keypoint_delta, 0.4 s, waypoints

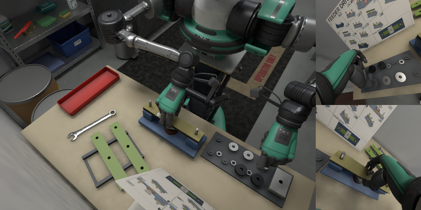R 34 605 387, 0 100 0, -60 1 -80, 35, tips 15 22 124, 24 72 125, 6 72 125, -10 41 57, -22 41 52. L 294 590 235, 0 100 0, 44 -1 90, 24, tips 17 -20 106, 16 -74 107, 6 -43 74, -10 -40 66, -21 -39 60. Base. Camera 1542, -2 80 60, 100 3 0

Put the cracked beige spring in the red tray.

R500489501492501488510501511t501517496i499491498m500490497r499502499l500500500 L500500501502499503498499495t500500500i500500500m500500500r500500500l500500500 B500500500
